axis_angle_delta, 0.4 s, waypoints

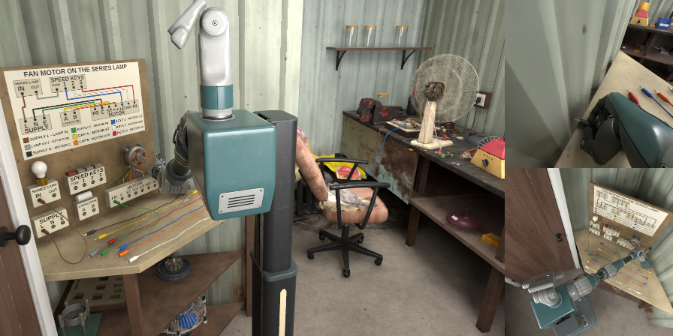R 47 -826 798, 2 -49 -87, -100 4 -5, 1, tips 18 34 106, 18 57 108, 6 43 66, -9 40 59, -21 40 53. Base. Camera 248 788 1520, -32 -88 -35, -94 34 0

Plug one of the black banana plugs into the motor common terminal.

position: -2.3 4.6 3.8; rotation: -0.78 -0.62 0.09 6.0; gripper: 0.1; thumb: 0.0 0.5 -0.2; index: 0.1 -0.5 -0.2; middle: 0.0 0.1 -0.3; ring: -0.1 0.2 -0.2; little: 0.0 0.1 -0.2
base: 0.0 0.0 0.0
